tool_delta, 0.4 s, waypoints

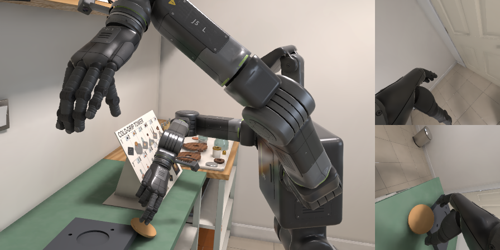R -94 519 1057, -46 89 -4, 12 2 -99, 87, tips 15 -4 125, 24 99 126, 7 98 125, -10 40 66, -22 39 60. L -138 131 580, 0 100 0, 44 0 90, 96, tips 15 12 123, 21 -106 124, 4 -106 125, -13 -107 122, -28 -104 102. Base. Camera 597, 1 23 97, 100 -6 0

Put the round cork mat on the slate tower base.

R504500506500500500509t500495499i500504499m500506500r500500500l500500500 L500500500500500500500 B500500500
